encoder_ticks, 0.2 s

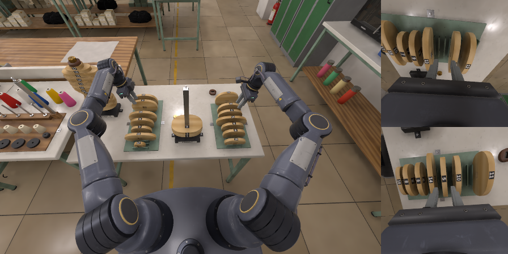R joints 39 74 77 54 106 -90 -77, 621 -298 158, 0 26 -97, 100 0 0, 31. L joints 25 79 77 26 101 -94 -90, 676 302 153, 0 -25 -97, 100 0 1, 31. Torso joints 534. Base. Camera 46 -3 788, 56 -2 -83, -3 -100 0
2486,2889,2918,2659,3251,1022,1172,31,2331,2949,2925,2347,3195,982,1024,31,534,0,0,2048

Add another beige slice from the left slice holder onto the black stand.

2482,2892,2917,2650,3250,1021,1169,31,2325,2952,2923,2333,3194,981,1017,31,534,11,0,2048
